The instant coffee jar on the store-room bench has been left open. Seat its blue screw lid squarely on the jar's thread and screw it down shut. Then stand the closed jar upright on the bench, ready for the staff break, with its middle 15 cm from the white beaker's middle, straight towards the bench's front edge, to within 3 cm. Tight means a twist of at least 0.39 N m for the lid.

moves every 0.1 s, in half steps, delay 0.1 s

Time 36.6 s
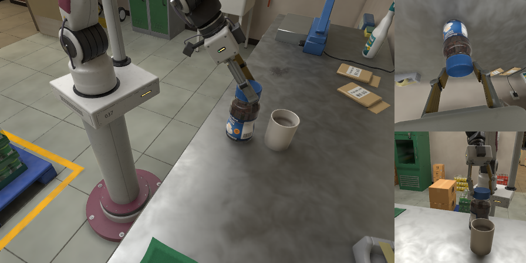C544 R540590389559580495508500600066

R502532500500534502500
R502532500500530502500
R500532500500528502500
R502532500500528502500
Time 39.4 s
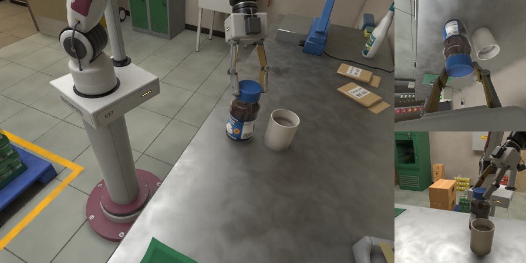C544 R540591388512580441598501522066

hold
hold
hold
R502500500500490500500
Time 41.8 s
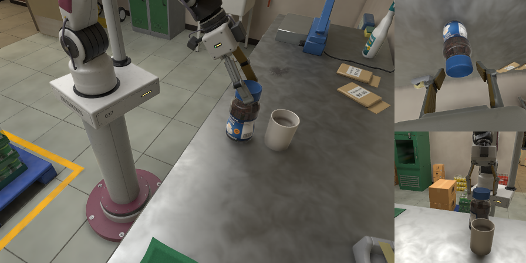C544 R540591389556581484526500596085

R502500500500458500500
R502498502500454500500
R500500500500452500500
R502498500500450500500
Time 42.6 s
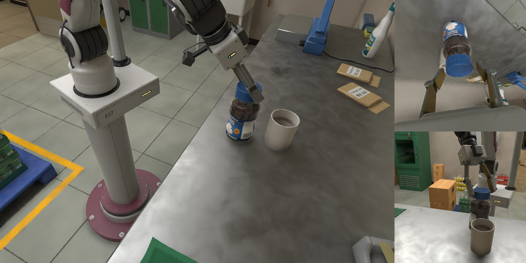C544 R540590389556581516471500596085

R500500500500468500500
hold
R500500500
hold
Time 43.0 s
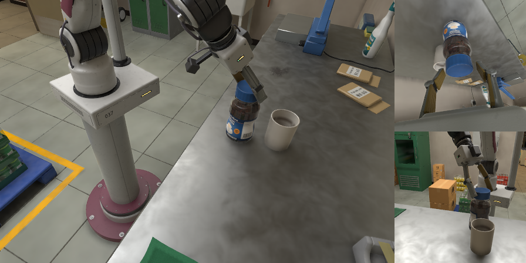C544 R540591389552581526455500589085

R500500500500500500460
R500500500500500500460
R500500500500500500460
hold
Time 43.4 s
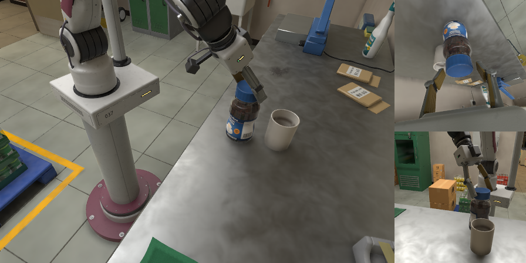C544 R540591389552581526455500589085

R500500500500500500460
R500500500500500500475
hold
hold
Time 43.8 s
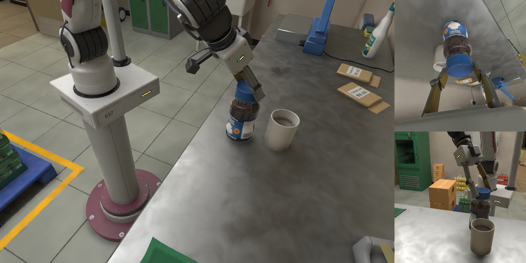C544 R540591389552581526455500589066

R500504500
R500516500
R500524500500504500500
R500530502500514500500
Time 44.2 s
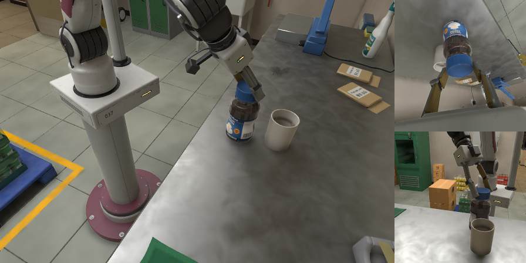C544 R540591389552581526455500589066

R500532502500526500500
R500532502500536500500
R500532502500544500500
R500532502500548502500
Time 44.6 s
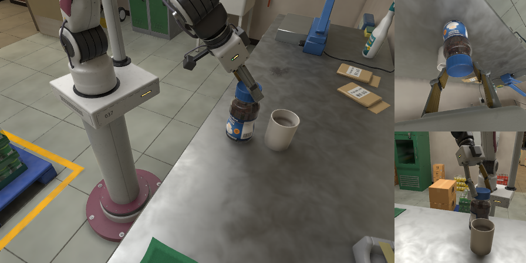C544 R540591389556581518470500595066

R500532502500548502500
R500532502500548502500
R500532502500548502500
R500532502500546502500
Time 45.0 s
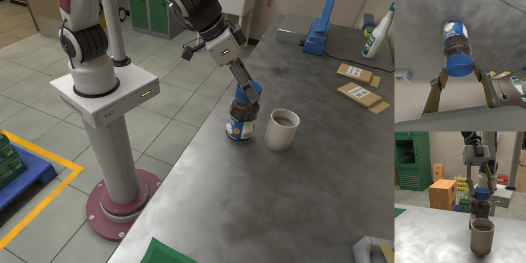C544 R540591389559581503495500600066

R498532502500542502500
R500532502500538502500
R500532502500534502500
R500532502500530502500
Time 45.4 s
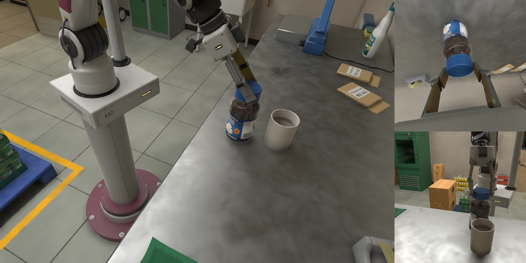C544 R540591389558581487522500598066

R500532502500528502500
R500532502500528502500
R500532502500528502500
R500532502500526502500
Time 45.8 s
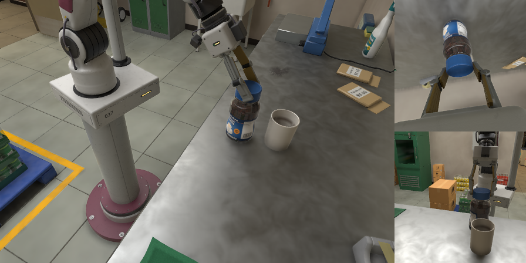C544 R540591388554580475541500591066

R500532502500528502500
R500532502502528502500
R500532502502530502500
R498532502502534502500
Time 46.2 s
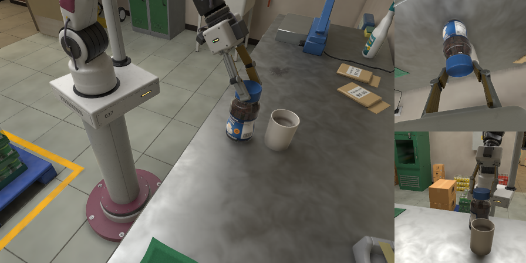C544 R540591389549580466556501583066

R500532502502540502500
R500532502502544502500
R500532502502548502500
R500532502502548502500
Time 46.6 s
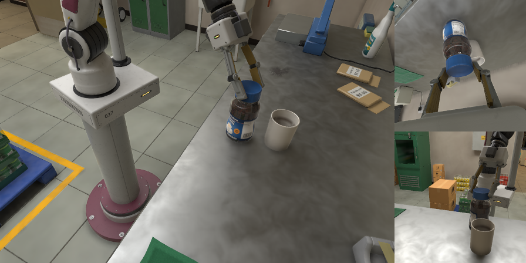C544 R540591389540580455574501568066

R500532502502550502500
R498532502504550502500
R500532502504550502500
R500532502504546500500
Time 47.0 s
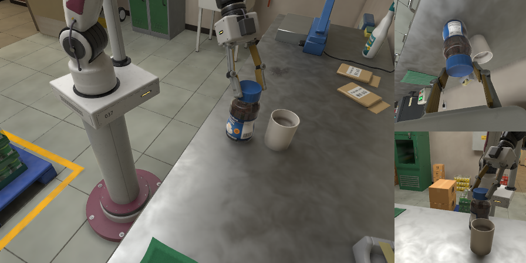C544 R540591389525580445590501543066

R500532502502540500500
R500522502502528500500
R500508502504516500519
R500500502
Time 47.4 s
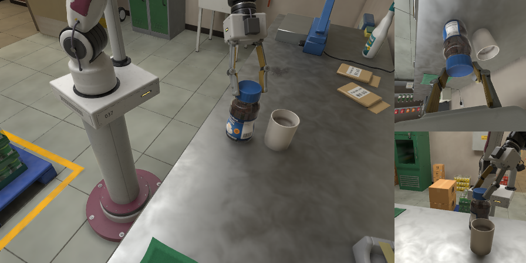C544 R540591389513580441598501522066

hold
hold
R500498500500500500500
hold
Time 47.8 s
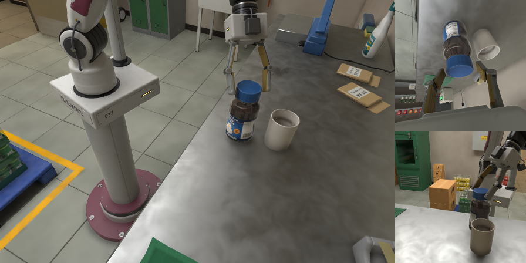C544 R540591389512581442598500521086

hold
hold
R500500500500488500500
R500500500500476500500
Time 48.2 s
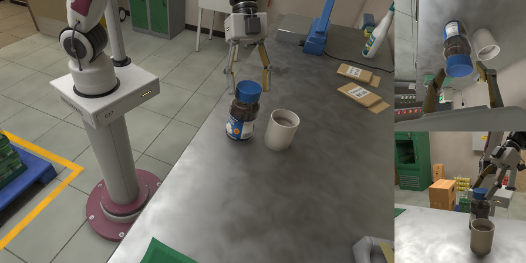C544 R540591389512581442598501521086

R498500500500462500500
R500502500502456500500
R500500500502452500500
R500500500502452500500
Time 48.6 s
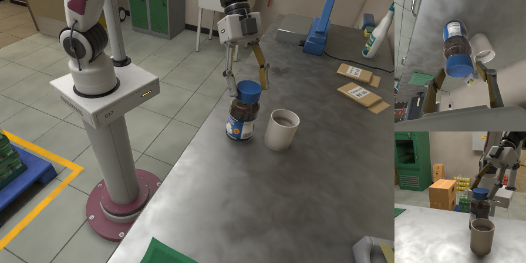C544 R540591389522581445592501539086

R498500500500452498500
R498500500500452498500
R500500500500454500500
R500500502502456500500
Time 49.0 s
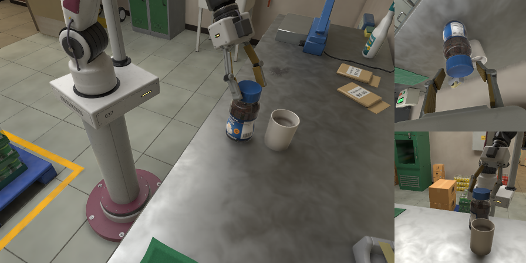C544 R540591389538581455577500564086

R500500500502460500500
R500500500500464500500
R500500500500466500500
R500500500500468500500
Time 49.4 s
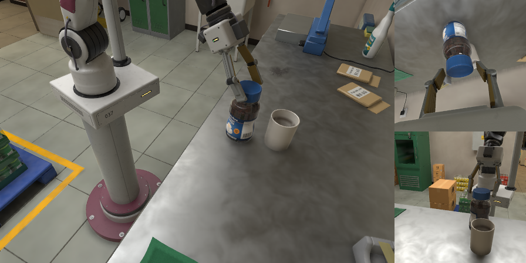C544 R540591389548581466559500581086

R500500500500468500500
R500500500500470500500
R500500500500470500500
R500500500500470500500
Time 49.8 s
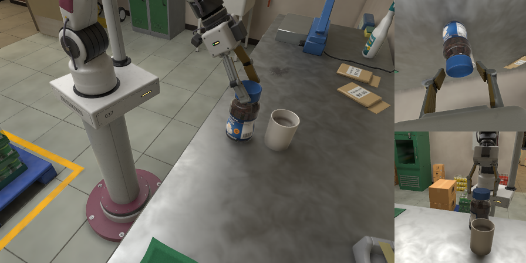C544 R540591389553581476542500591086

R500500500500468500500
R500500502500464500500
R500500500500460500500
R502500500500458500500
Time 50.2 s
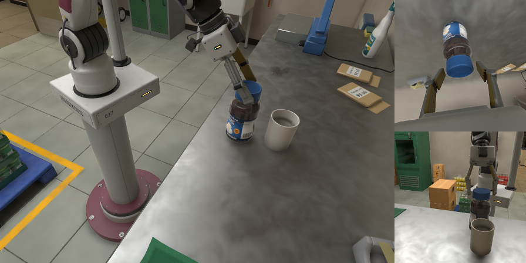C544 R540591389557581488521499598086

R502500500498454500500
R502500500500454500500
R500498500500456500500
R500500500500464500500
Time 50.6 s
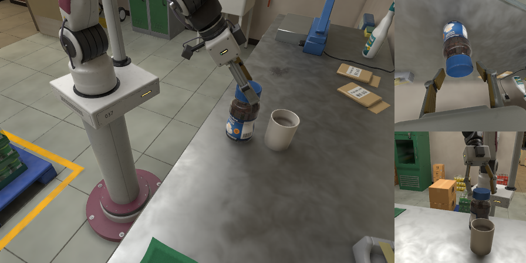C544 R540591389558581504494500600086

R500500502500478498500
hold
R500500500500498500500
R500500500500500500460
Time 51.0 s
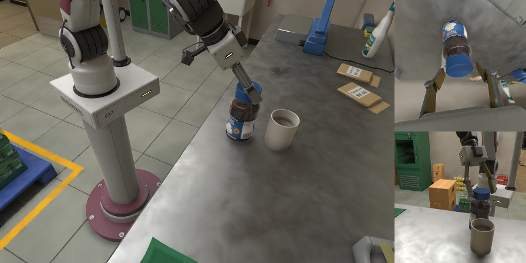C544 R540591389558581511481500598086

R500500500500500500460
R500500500500500500460
hold
hold
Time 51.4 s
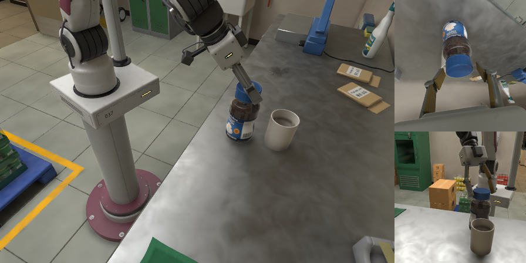C544 R540591389558581511481500598083

R500500500500500500467
hold
hold
R500502502
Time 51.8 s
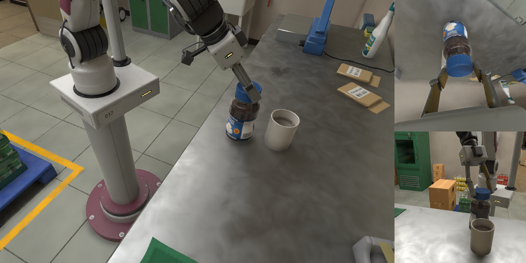C544 R540591389558581511481500598068

R500512502
R500522502500502500500
R500526500500512500500
R500530502500524500500
